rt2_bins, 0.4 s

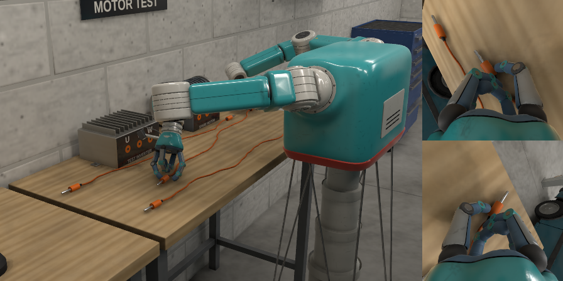R 549 -348 15, 4 -62 -78, -97 -21 11, 30, tips 0 -14 121, -12 0 96, 0 30 123, 17 0 76. L 380 402 12, -23 53 -82, 97 23 -13, 30, tips 0 13 121, -12 0 97, 0 -30 123, 17 0 76. Base. Camera -494 1421 600, 54 -77 -34, -82 -58 1

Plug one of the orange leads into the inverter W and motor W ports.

0 128 128 127 128 128 128 195 128 128 128 128 128 128 128 128 128 128 128 128 128 128 128 128 128 128 198 128 125 125 128 128 128 128 128 128 128 128 128 128 128 128
